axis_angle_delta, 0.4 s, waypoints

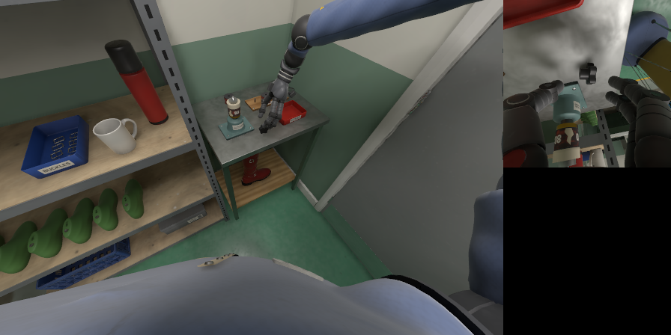R 763 30 889, -32 34 -88, -90 -39 17, 77, tips 0 -53 178, 15 46 178, -15 46 178. Base. Camera 130 6 1396, 57 8 -82, 13 -99 0

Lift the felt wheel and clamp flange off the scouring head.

position: -0.1 1.7 6.4; rotation: 0.04 -0.48 0.88 25.1; gripper: 7.3; thumb: 0.0 0.5 -0.1; index: 0.0 0.0 0.0; middle: 0.0 0.1 0.0
base: 0.0 0.0 0.0
